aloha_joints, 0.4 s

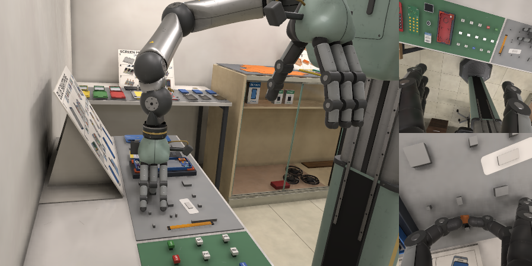R joints 72 35 -103 90 -64 -14 71, 501 -175 870, 1 4 -100, 30 95 5, 8, tips 0 -14 129, 23 92 138, 0 12 130, -23 93 137. L joints 138 40 -126 131 -65 25 -95, 409 198 1190, 0 0 -100, 0 -100 0, 126, tips 0 76 145, 23 -74 147, 0 -74 147, -23 -74 147. Torso joints 879. Base. Camera 769 556 1282, -45 -84 -30, -89 44 9
[2.403, 0.704, -2.202, 2.294, -1.140, 0.428, -1.657, 1.00, 0.000, 0.076, 0.145, 0.023, -0.074, 0.147, 0.000, -0.074, 0.147, -0.023, -0.074, 0.147, 1.261, 0.604, -1.797, 1.575, -1.120, -0.241, 1.238, 0.06, 0.000, -0.014, 0.129, 0.023, 0.092, 0.138, 0.000, 0.012, 0.130, -0.023, 0.093, 0.137, 0.879, 0.000, 0.000, 0.000]

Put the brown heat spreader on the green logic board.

[2.404, 0.704, -2.202, 2.294, -1.140, 0.428, -1.657, 1.00, 0.000, 0.076, 0.145, 0.023, -0.074, 0.147, 0.000, -0.074, 0.147, -0.023, -0.074, 0.147, 1.280, 0.613, -1.785, 1.602, -1.148, -0.235, 1.257, 0.00, 0.000, -0.012, 0.127, 0.023, 0.092, 0.138, 0.000, 0.007, 0.128, -0.023, 0.092, 0.138, 0.879, 0.000, 0.000, 0.000]
